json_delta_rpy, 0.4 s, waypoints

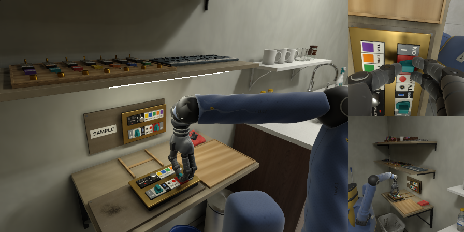R 464 74 73, -4 -2 -100, -88 -47 5, 17, tips 0 -19 176, 15 20 178, -15 20 178. Base. Camera -209 233 602, 91 -17 -38, -17 -98 2

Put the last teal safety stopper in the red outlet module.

{"arm": {"position": {"x": -0.8, "y": -0.2, "z": -18.2}, "rotation": {"roll": 0.1, "pitch": 0.0, "yaw": 0.0}, "grip": 0.01, "thumb": {"thumb_x": 0.0, "thumb_y": 7.0, "thumb_z": -2.5}, "index": {"index_x": 0.0, "index_y": -6.3, "index_z": -2.8}, "middle": {"middle_x": 0.0, "middle_y": -5.3, "middle_z": -1.8}}, "base": {"forward": -0.2, "left": 0.9, "turn_left": 0.0}}
